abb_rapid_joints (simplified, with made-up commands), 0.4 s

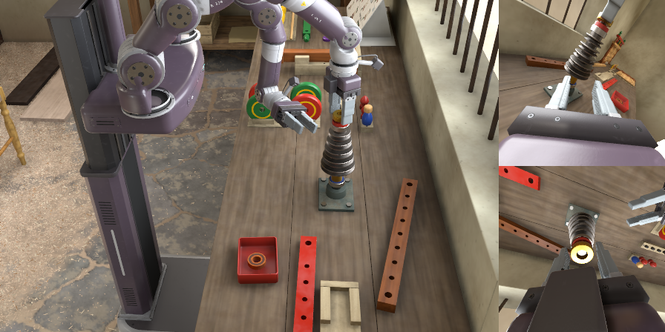R joints -14 39 21 70 0 49 166, 532 -72 1082, 0 0 -100, -47 88 0, 52. L joints 10 65 57 66 -65 -90 -170, 443 53 953, 58 -82 -5, -77 -56 30, 42. Torso joints 863. Base. Camera 447 -1319 1869, -10 79 -61, 99 9 -5
T_ROB_R: MoveAbsJ [-14.0,39.4,21.0,70.5,-0.2,49.0,166.0], v10, fine, tool0;
T_ROB_R: g_MoveTo 52.2;
T_ROB_L: MoveAbsJ [10.2,65.1,57.0,65.9,-64.8,-90.4,-169.7], v10, fine, tool0;
T_ROB_L: g_MoveTo 42.3;
Set_torso [863.3];
Set_base [0.0,0.0,0.0];

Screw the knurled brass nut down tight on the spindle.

T_ROB_R: MoveAbsJ [-14.0,39.3,20.9,70.4,-0.3,49.3,120.7], v10, fine, tool0;
Set_base [-0.1,-0.1,0.0];
